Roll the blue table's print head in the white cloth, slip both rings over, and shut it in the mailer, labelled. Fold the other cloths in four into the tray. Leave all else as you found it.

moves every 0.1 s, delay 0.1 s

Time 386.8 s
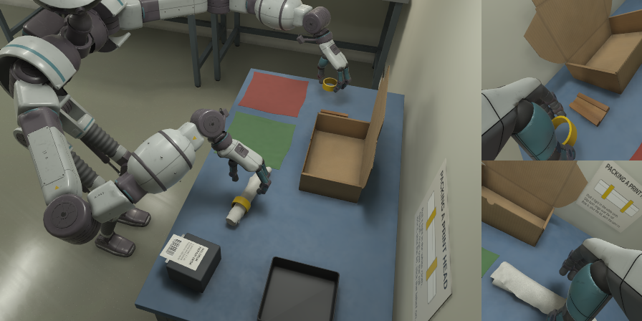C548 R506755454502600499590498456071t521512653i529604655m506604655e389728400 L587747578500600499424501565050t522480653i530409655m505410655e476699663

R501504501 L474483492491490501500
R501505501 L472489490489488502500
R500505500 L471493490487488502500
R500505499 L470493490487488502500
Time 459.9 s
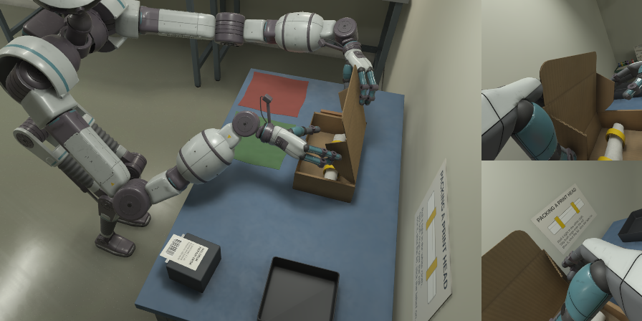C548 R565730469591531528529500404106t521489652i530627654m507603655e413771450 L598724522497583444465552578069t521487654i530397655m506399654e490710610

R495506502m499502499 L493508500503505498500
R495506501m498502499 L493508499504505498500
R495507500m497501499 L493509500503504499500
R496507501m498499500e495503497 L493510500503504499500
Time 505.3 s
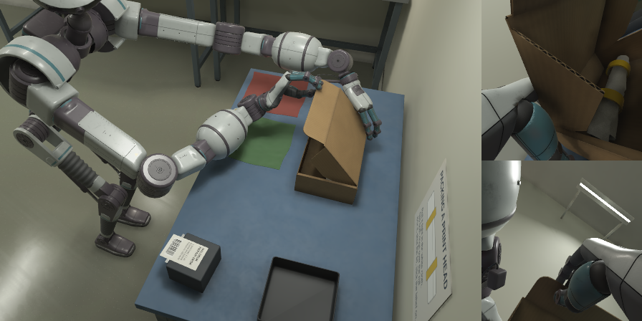C548 R564716521595498468498400500008t522549653i530577655m506578655e435745452 L609759523520595476457530585105t521505654i530379655m506379654e488717606

Rt500504498i500494498m500497499 Li500501500
Rt501511496i500489497m500494498
Rt502518493i499486495m500493497
Rt502516494
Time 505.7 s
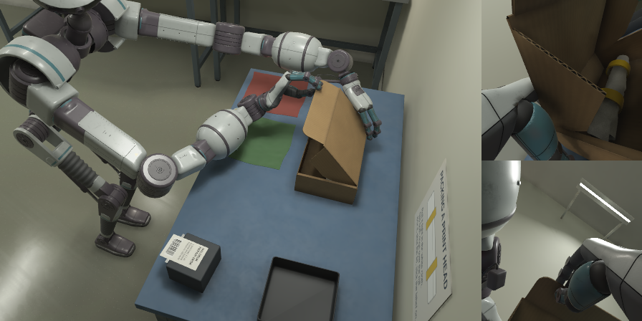C548 R564716521595498468498400500000t522553652i530573654m506574653e435745452 L609759523520595476457530585105t521505654i530379655m506379654e488717606

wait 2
R500501500i500488496 Li501501500
R500502500
R499504501499500499500
R499505501499500498500
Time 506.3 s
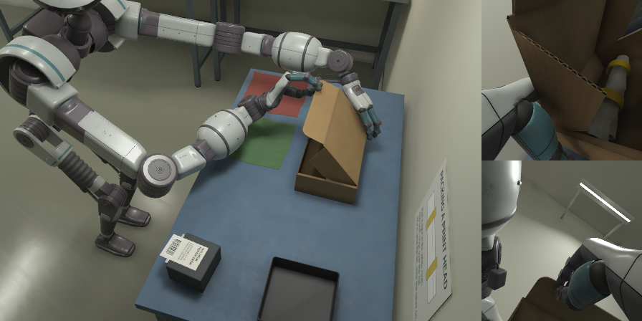C548 R564717521595498468498400500000t522554651i529572654m506574653e435745453 L609759523520595476457530585105t521505654i530379655m506379654e488717606

R499506500499500498500
R500507500499500498500
R500507500499500498500
R500507501
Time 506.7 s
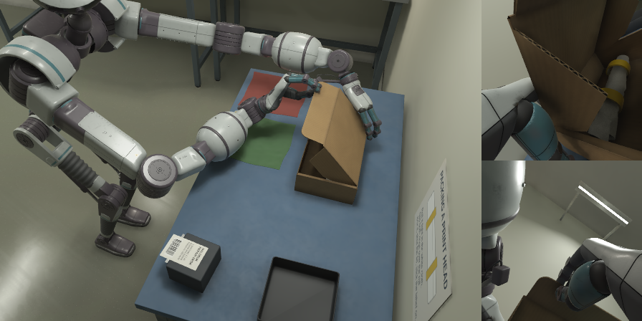C548 R563719521595495468495400502000t522554651i529572654m506574653e434746453 L609759523520595476457530585105t521505654i530379654m506379654e488717606

R500507500500500499500
R501508500 Li500501500
R502508500 Li500501500
R502508500e501499501 Li500501500
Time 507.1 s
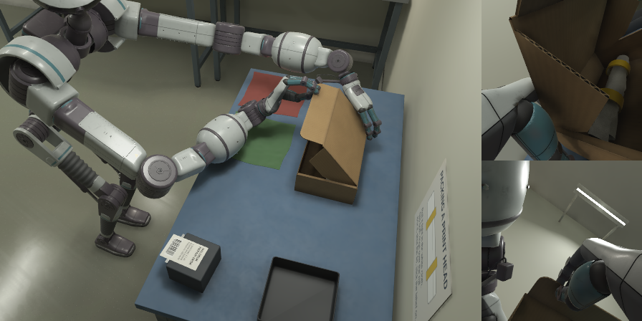C548 R563721522595493468494400502000t522554651i529572654m506573653e434748454 L609759523520595476457530585105t521505654i530379654m506379654e488717605

R502508499 Li501500500
R503507499500501501500 Li501500500
R503508499500501502500
R503508499
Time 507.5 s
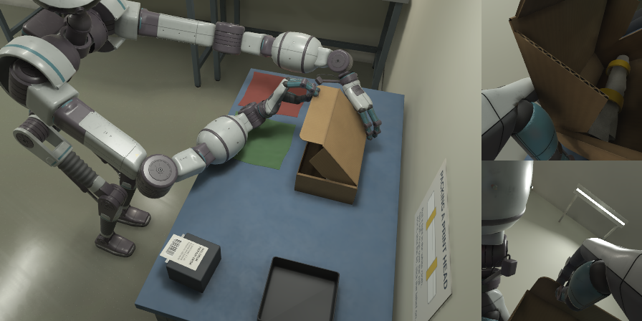C548 R563723522594494468494400502000t522554651i529572654m506573653e434748454 L609759523520595476457530585105t521505654i530379654m506379654e488717605

R504508498501500503500
R504508498501500503500 Li500501501
R504507498501500503500
R505508497501500503500 Li501503501
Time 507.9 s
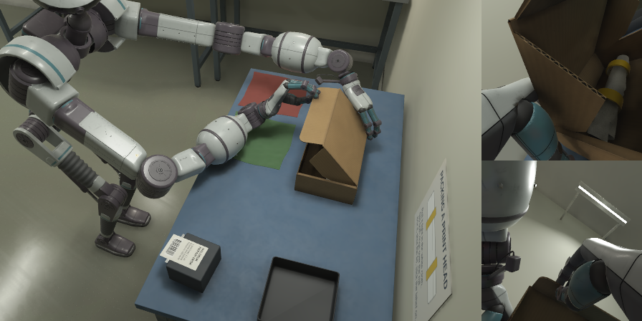C548 R563726522595496468496400501000t522554651i529572654m506573653e434749454 L609759523520595476457530585106t521505654i529377654m506379654e488717605

R505507497501500504500
R505508497501500504500
Li501504501
R504505498
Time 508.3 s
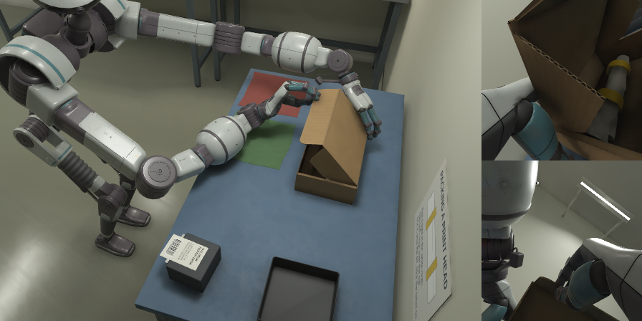C548 R564728522595500468500400500000t522553652i529572654m506573653e433749454 L609759523520595476457530585106t521505654i529378654m506379654e488717605

R504503498500501502500
hold
Li502504501
R503503498t501516493m500498500 Li502505501
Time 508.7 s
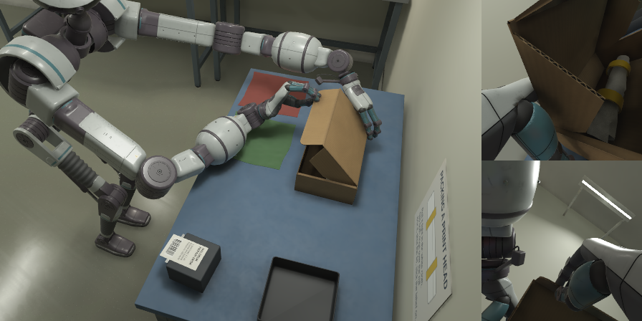C548 R564728522595501468501400500000t522553652i529572654m506573652e433749455 L609759523520595476457530585106t521505654i529378655m506379654e488717605

hold
hold
R504503498
R504504497500500502500
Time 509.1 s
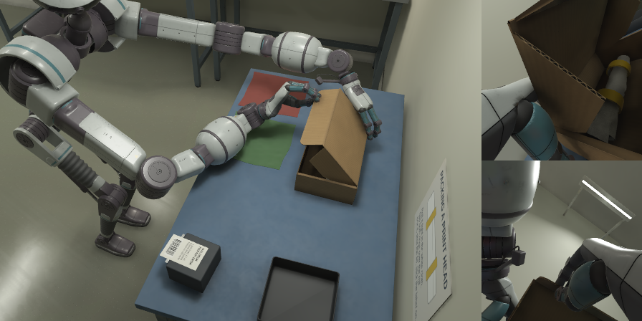C548 R564728522595501468501400500000t522553652i529572654m506573653e433750455 L609759523520595476456530585105t521505654i530379655m506379654e488717605

R505506497501500503500
R506507497
R507508497501500503500
R507508496501500503500 Li501505501
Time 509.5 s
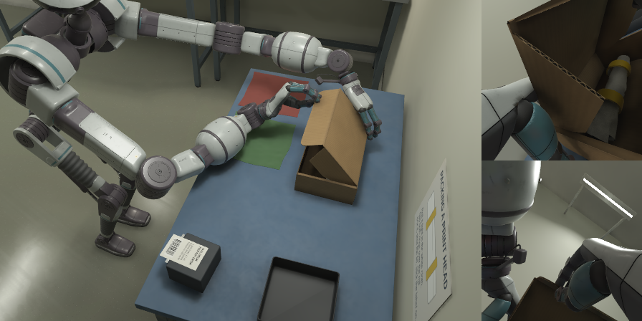C548 R565729521595502468502400499000t522552652i529572653m506574653e433750455 L609758523520595477456530585105t521505654i530379655m506379654e488717605

R507507496501500504500
R508507496501500504500
R508507496501500504500
R508508496501500504500i500490497 Li502506500
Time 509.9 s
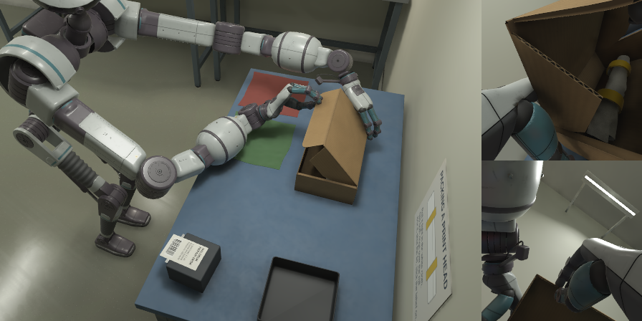C548 R566731521595505468505400498003t522550653i529571653m506575653e433750455 L609758523520595477456530585105t521505654i530379655m506379654e488717605

R507507496
R507506497501500503500e502497499
hold
R505505497 Li501505501
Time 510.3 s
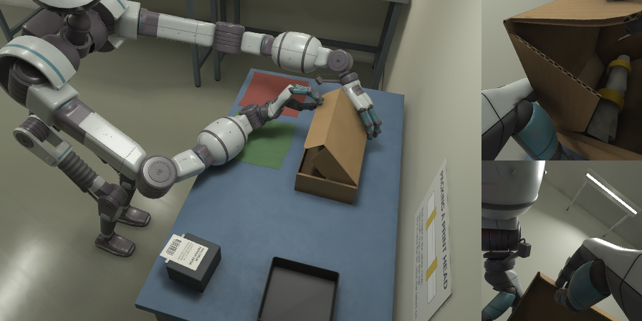C548 R567731521595506468506400498004t522549653i529572653m506575653e434750455 L609759523520595477456530585105t521505654i530379654m506379654e489717605

Li501505502
hold
Rt500498499i500499500m500499500
Rt500490501i500499500
Rt501488501i500499500
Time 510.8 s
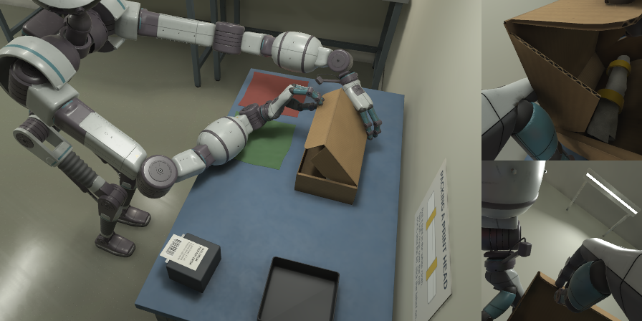C548 R567732521595506468506400498007t521546653i529572654m506576653e434750455 L609758523520595477456530585105t521505654i530379655m506379654e489717605

Rt501485502
Rt499487501i500500499m500501500
Rt497488500i500500499m500501500
Rt496489499i500500501
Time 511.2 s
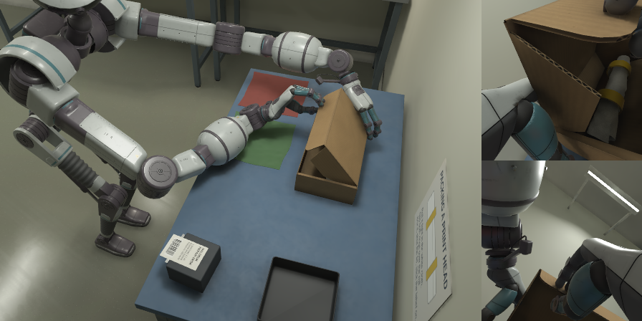C548 R568733520594508468507400497023t521530655i529572653m506575653e434750455 L609758523520595476456530585105t521505654i530379655m506379654e489717605

Rt497489499i500499501m500499500
Rt498492499i500499500m500499500
Rt499496499
hold
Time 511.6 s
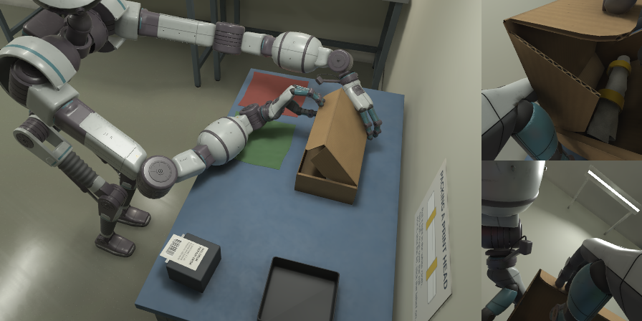C548 R568733520594508468508400497035t518518654i529572654m506576653e434750455 L609758523520595476456530585105t521505654i530379655m506379654e489717605

Ri500500501
Rt500501500i500500501
Ri500500499
R502501498500500501500i500500499
R503502498501500502500
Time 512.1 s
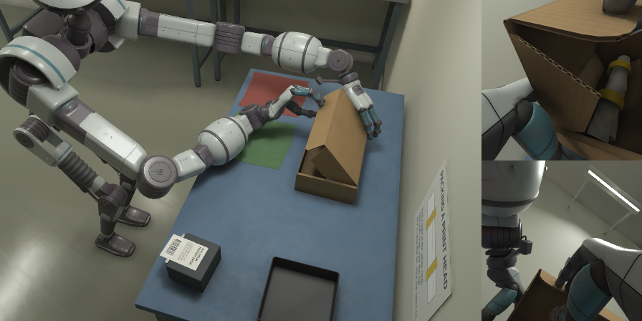C548 R568733520594508468508400497035t518519653i529573654m506576653e434750455 L609758523520595476456530585105t521505654i530379655m506379654e489717605

R503502498501500504500
R503503498502500506500 Li502504501
R503503498502500507500
R503504498503500508500
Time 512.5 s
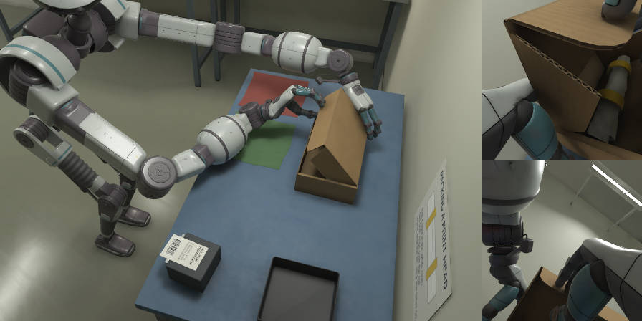C548 R568734520594515468514401495035t518519653i529573654m506576653e433750455 L609758523520595476456530585105t521505654i530379655m506379654e489717605

R503505498503500509500 Li501504500
R503506498503500510500
R502506498503501509500
R502505499503501509500e500497499 Li501504501
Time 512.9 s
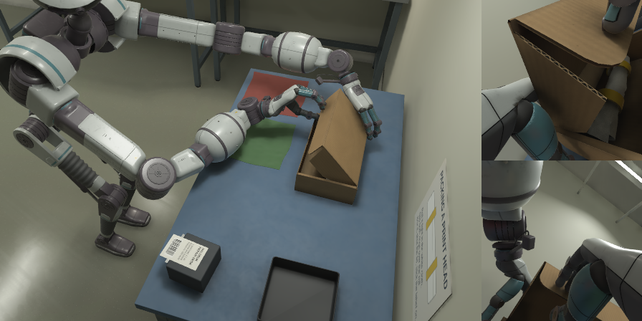C548 R569736520591527469526404491035t518519653i529574654m506575653e433750454 L609759523520595476456530585105t521505654i530380654m506379654e488717605

R501506499503500509500i500499500e500497498
R500506499503500509500m500501500e500497497
R499507499502500507500i500499500
R500504499501500505500i500499500
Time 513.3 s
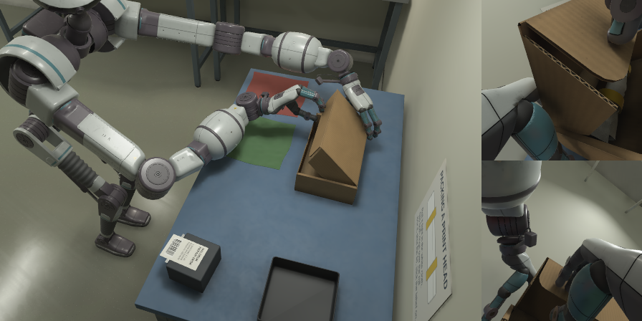C548 R568738520588538471536407488036t518519653i529574654m506576653e433749453 L609759523520595476456530585105t521505654i530379654m506379654e488717605

R501503499501500503500
Ri500499500 Li500504501
Ri500499500
Ri500500499
Ri500500499
R502502499500501501500i500499500
R501503500500501502500i500500501 Li501503501
